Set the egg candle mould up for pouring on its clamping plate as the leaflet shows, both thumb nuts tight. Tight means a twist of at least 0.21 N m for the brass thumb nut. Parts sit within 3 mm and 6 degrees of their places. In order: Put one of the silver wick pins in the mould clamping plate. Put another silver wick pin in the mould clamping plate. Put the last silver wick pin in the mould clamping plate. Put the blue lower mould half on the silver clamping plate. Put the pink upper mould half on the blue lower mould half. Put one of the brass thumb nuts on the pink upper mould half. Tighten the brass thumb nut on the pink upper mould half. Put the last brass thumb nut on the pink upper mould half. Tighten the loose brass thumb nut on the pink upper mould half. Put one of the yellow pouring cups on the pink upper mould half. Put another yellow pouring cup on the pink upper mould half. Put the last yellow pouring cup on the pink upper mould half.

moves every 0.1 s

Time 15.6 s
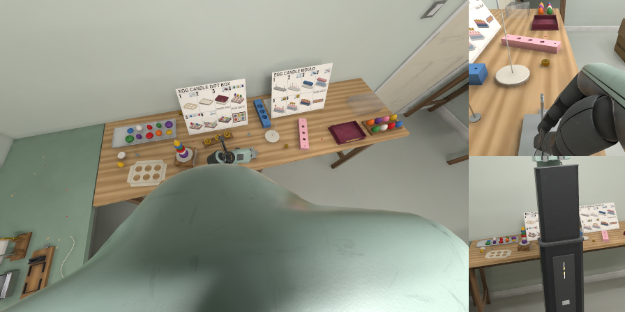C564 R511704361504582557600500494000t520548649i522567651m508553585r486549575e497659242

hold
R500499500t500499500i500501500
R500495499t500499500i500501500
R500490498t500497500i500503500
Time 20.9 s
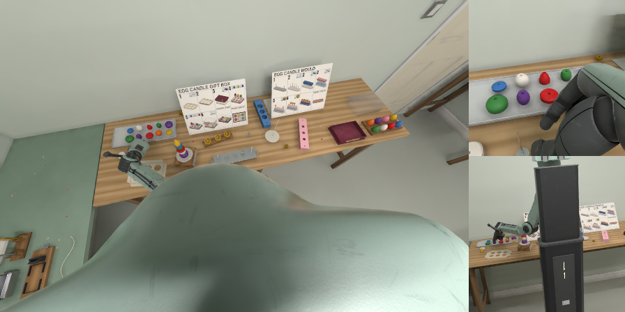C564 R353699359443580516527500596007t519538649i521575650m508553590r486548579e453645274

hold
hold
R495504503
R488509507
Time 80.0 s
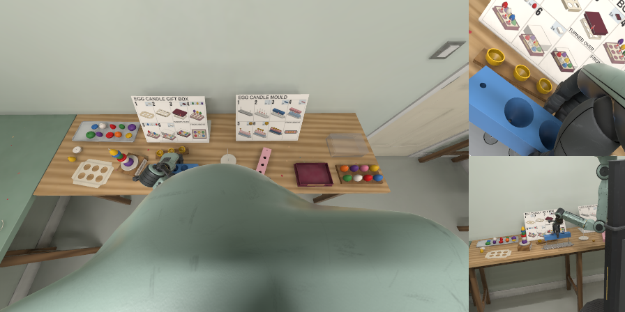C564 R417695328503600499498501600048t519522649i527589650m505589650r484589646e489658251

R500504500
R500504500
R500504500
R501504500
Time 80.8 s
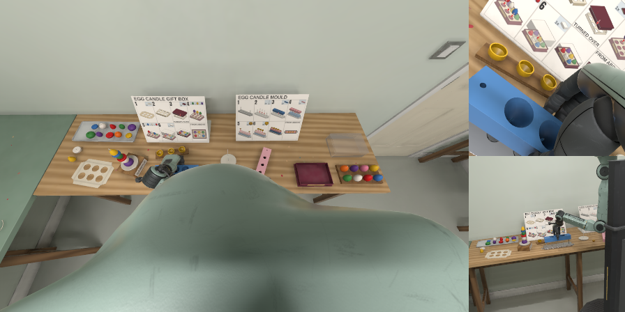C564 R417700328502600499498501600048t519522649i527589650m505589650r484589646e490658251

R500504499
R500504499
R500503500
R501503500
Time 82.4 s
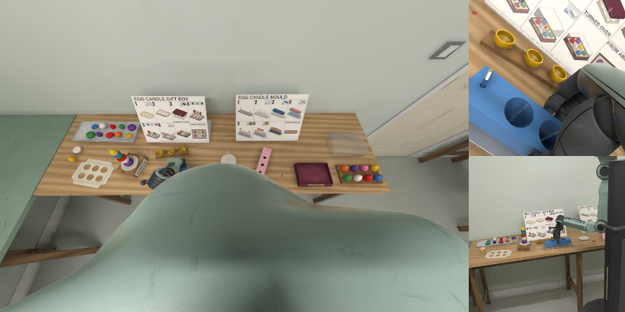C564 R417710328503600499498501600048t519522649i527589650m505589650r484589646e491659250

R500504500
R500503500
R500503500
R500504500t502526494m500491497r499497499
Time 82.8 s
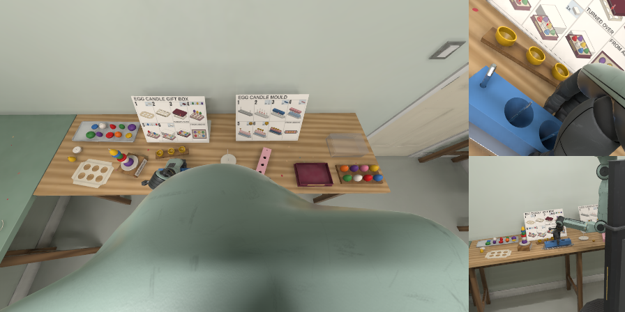C564 R417712328502600499498501600048t519522649i527589650m505589650r484589646e491659250

R501504500
R501503500
R500501500
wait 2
R500501499t501516498i500491499m500495499r500498500
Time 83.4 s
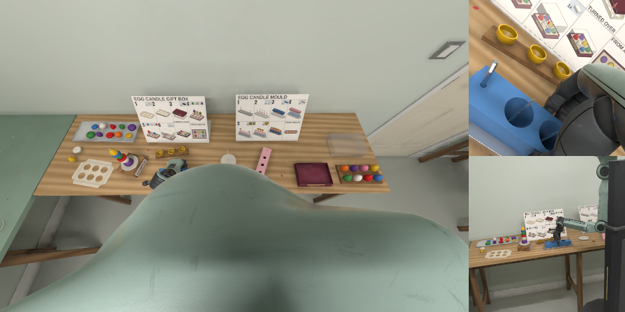C564 R417713328502600499498501600048t520521649i527589650m505589650r483589645e491659250

Rt500503500i500499500m500499500r500499500
R500500500t500499500i500501500m500501500r500501500
R500499500i500499500m500499500r500500499
R500494499i500499500m500500499r500501500
R500488499i500500499
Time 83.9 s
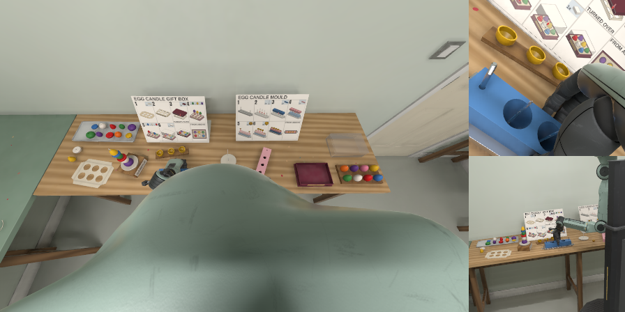C564 R417711328502600499498501600052t520519649i527590650m505590650r483590645e491659250

R500480500t500497500i500503500m500503500r500504500
R500474500t500494500i500508500m500508500r500508500
R500476500t500490500i500511500m501512500r501511500
R500482500t500490500i500511500m501512500r501512500
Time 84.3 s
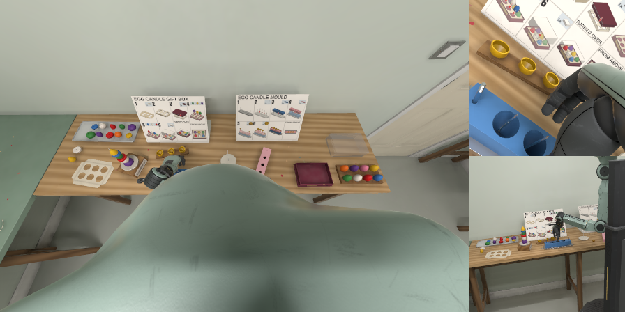C564 R416701328502600499498501600068t519512649i527599650m505600650r483599645e490659250

R500490500i500508500r501509500
Rm500504500
hold
hold
R503494501500502501500t500499500i500501500m500501500r500501500
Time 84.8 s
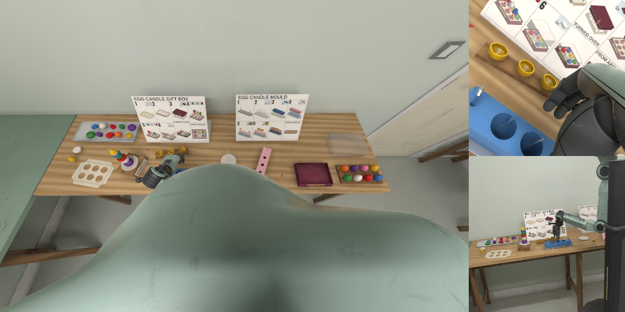C564 R417700328502600499498501600079t519507649i527605650m505605650r484606645e490658251

R507488501501504503500m500501500
R512485500501507506500t500499500i500501500
R516484500500509507500
R520482501501511508500
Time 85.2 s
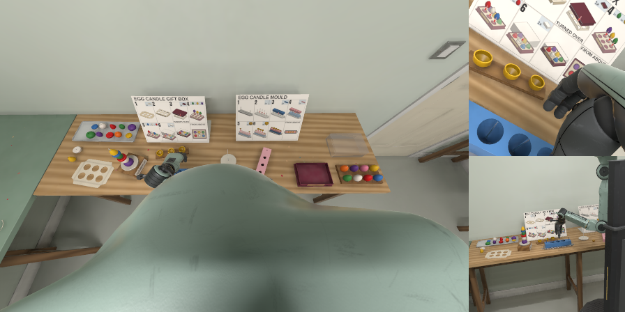C564 R421694329494600500508501600081t519506649i527606650m505606650r484607645e493659249

R523481501501513509500
R525481501502514509500
R526482501502515509500
R526482501503516508500
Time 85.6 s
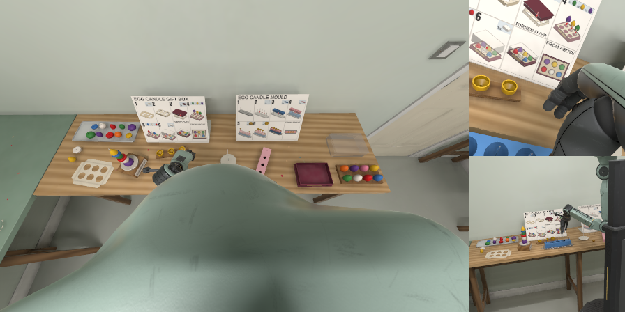C564 R431685329480598505529501596081t519506649i527606650m505606650r484607645e500659243

R527482501503516508500
R527483501503516507500
R528484501504516506500
R528484501504517505500
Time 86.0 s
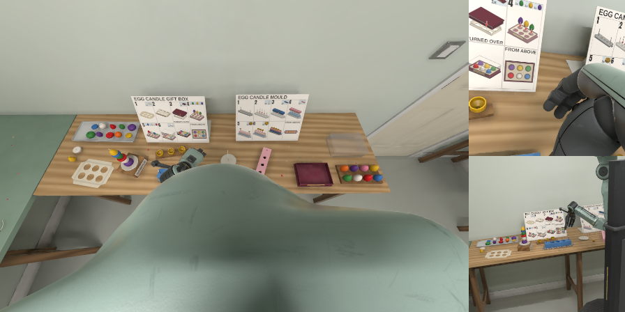C564 R443677330472594516551501586081t519506649i527606650m505606650r484607645e505658238

R529484501504517504500
R529486501503517504500
R530487501503517503500
R532487501503518502500
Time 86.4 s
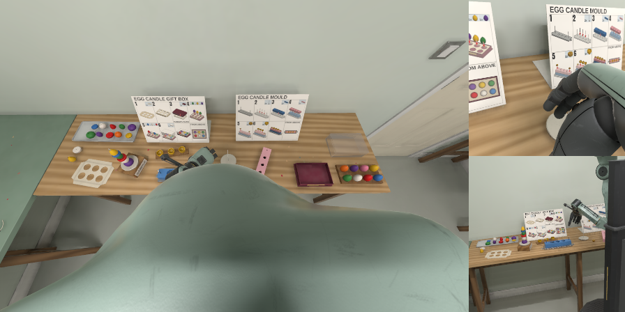C564 R456670331471591529572501569081t519506649i527606650m505606650r484607645e507657235

R532488501503518501500
R533490502502518501500
R534492503501518500500
R536495504501518499500
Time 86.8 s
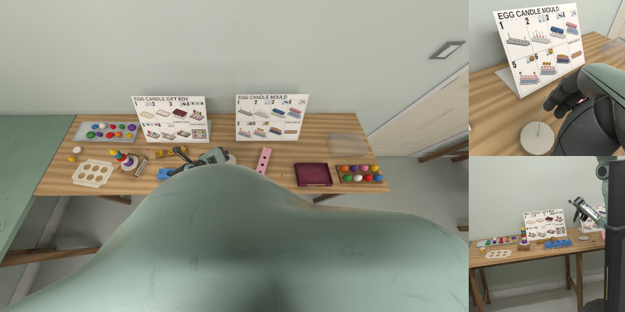C564 R472665332478589539588501547081t519506649i527606650m505606650r484607645e506657233

R538498505500518499500
R540502505499518499500
R541505506497518498500
R543509508495518498500
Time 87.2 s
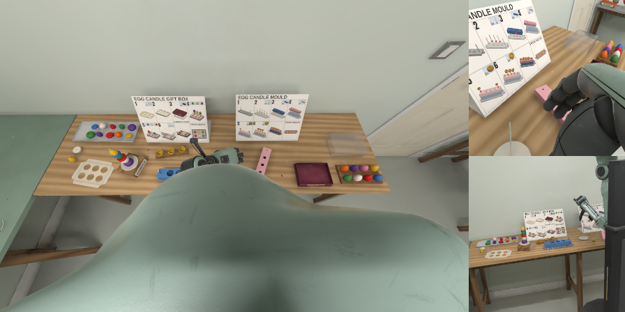C564 R490666334490590542598501522081t519506649i527606650m505606650r484607645e503658234

R544513509494518498500
R545518510492517498500
R546521511491516499500
R545524511490515499500
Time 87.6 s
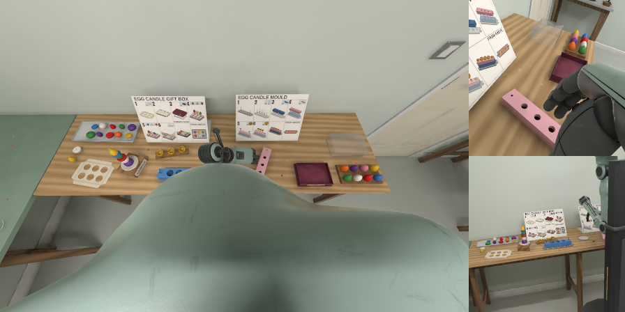C564 R510673338500594533600502496081t519506649i527606650m505606650r484607645e497659241

R544526511489513499500
R542528512488512500500
R541531512488512501500
R538533512488510502500
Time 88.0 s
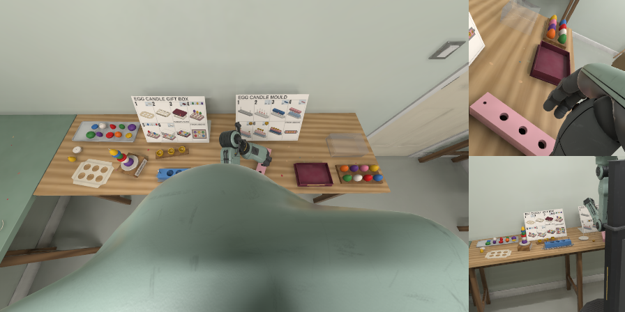C564 R529686342503599516597501477081t519506649i527606650m505606650r484607645e496658255

R534533510489509502500
R526530508491507501500
R518527506494504501500
R510522504497502501500
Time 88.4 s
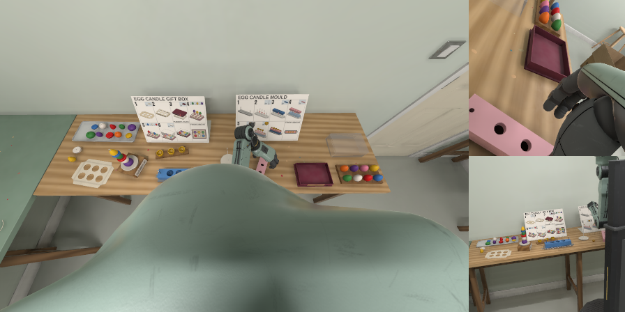C564 R541700345500600502594500466081t519506649i527606650m505606650r484607645e498657266

R504516501
R501507501
R500502500
hold
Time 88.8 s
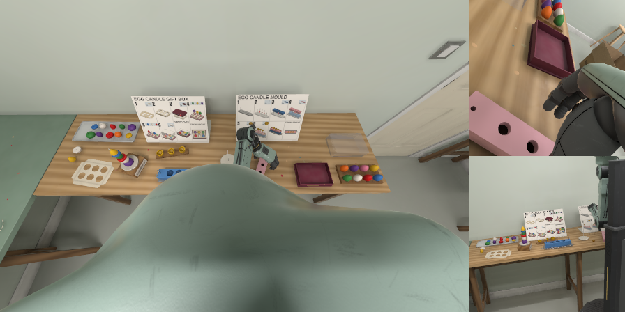C564 R542704345500600501594500466081t519506649i527606650m505606650r484607645e499657267

R500500500499500500500
hold
hold
R500505500t500502500i500498500m500498500r500498500
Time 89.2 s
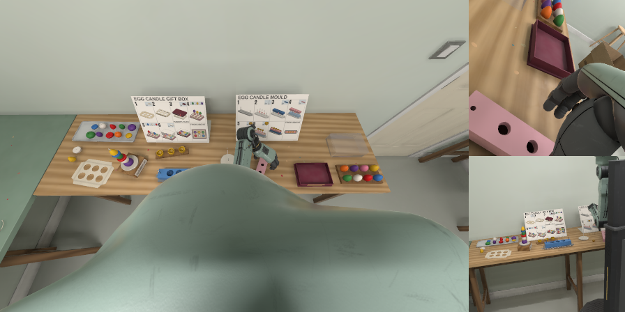C564 R542704345500600500594500466081t519506649i527606650m505606650r484607645e499657267

R499511499t500505500i500495500m500495500r500495500
R499517499r500495500
R500521500t500505500i500496500m500496500r500496500
R500521500t500506500i500497500
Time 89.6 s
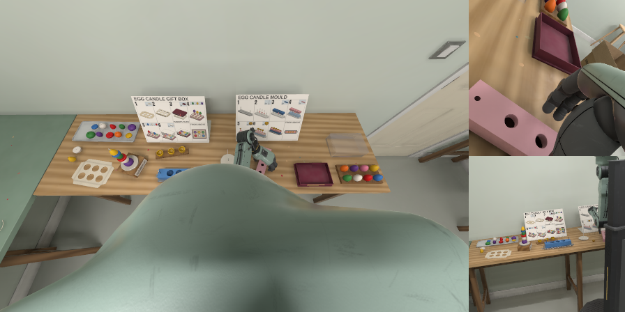C564 R542712345500600500594500466071t520511649i527601650m505601650r484602645e499657267

R500519499t500501500i500499500
R500514499t500502500i500498500m500499500r500499500
R500509500t500499500i499500500
R500504500i499500500
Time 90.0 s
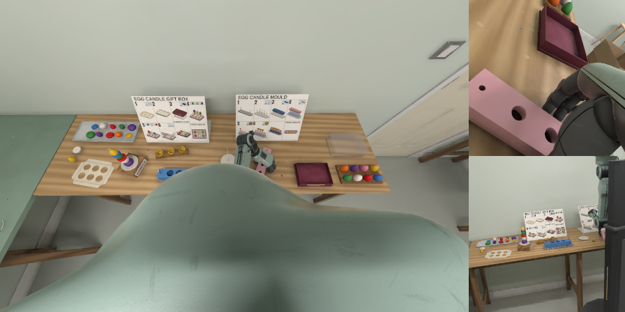C564 R542718345500600500594500466067t520513649i527599650m505600650r484601645e499657267

Ri500501500
Rt500501500i501498500m500498500r500498500
Rt500505500i501495500m500495500r500495500
Rt500508500i500491500m500492500r500492500
Rt500511500i500489500m500490500r500490500
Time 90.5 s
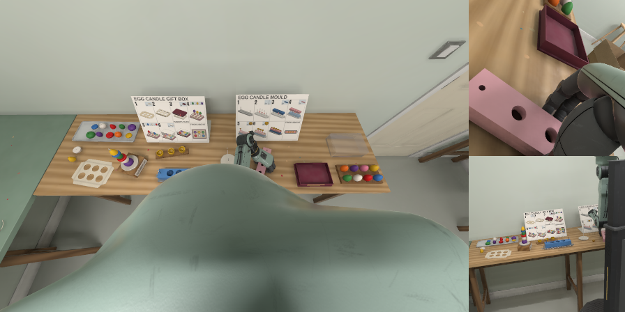C564 R542718345500600500594500466056t520518649i527593650m505594650r484594645e499657267

Rt500511500i500489500m500489500r500489500
Rt500505500m500489500r500488500
Rt500504499i500498499m500500499r500499500
Rt501516497i500494498m500500498r500499500
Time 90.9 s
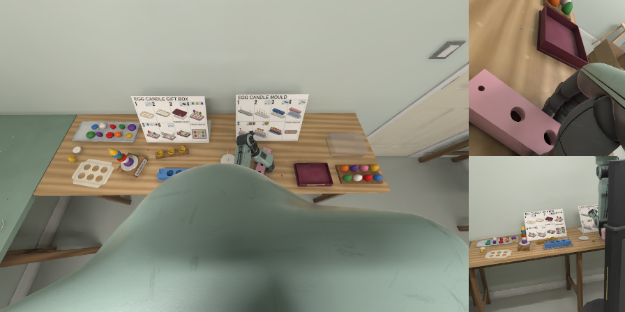C564 R542718345500600500594500466051t520519649i527588650m505588650r484587646e499657267

Rt501527494i500490497m500499498r500499499
Rt501527495i499487498m500495499
Rt500526494i499484497m500492498
hold
Rm500492498
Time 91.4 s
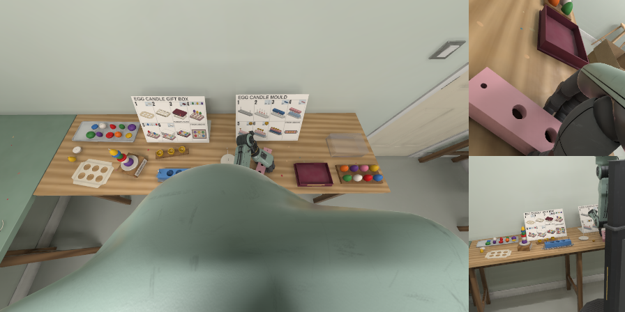C564 R542718345500600500594500466048t521522649i527590650m505589649r483589646e499657267

R500497500i500484497
R500494500
R500490500
R500488500
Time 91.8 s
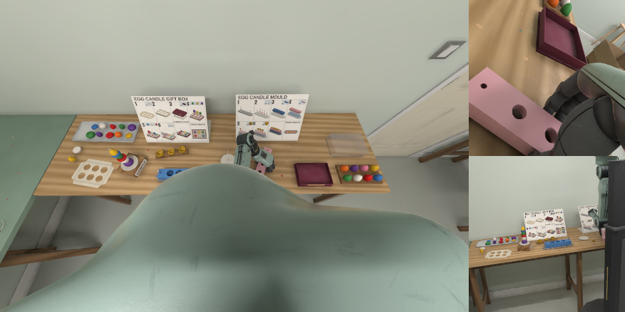C564 R542716345500600500594500466048t520522648i527590650m505589649r483589646e499657266

R500485500
R500484500
R500490500
R500496500
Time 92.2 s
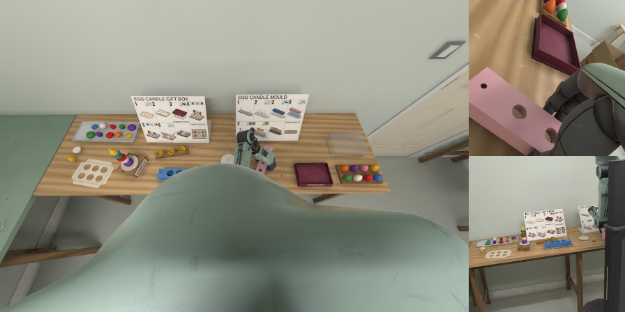C564 R542710345500600500594500466048t520522648i527590650m505589649r483589646e499657266

hold
Rt499525495
R499498500
R498492500500499499500
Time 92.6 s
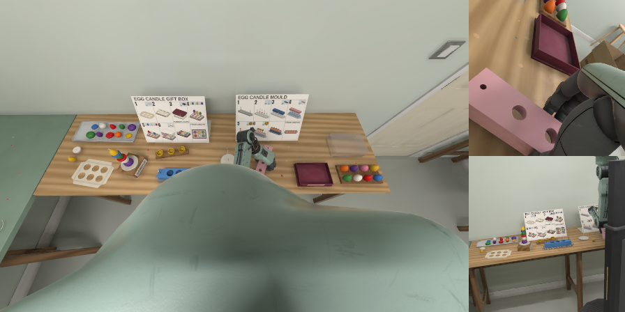C564 R542710345500600500594500466048t520522649i527589650m505589649r483589646e499657266

R496484501500497499500
R492476501501494500500
R488469501501490500500
R483463501501486500500
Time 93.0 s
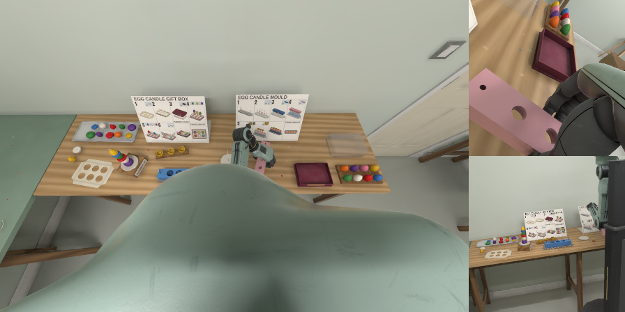C564 R538698346501600501597499477048t520522649i527589650m505589649r483589646e498657264

R480460502502484500500
R478460502502483500500
R477462502502482500500
R476464502502482500500
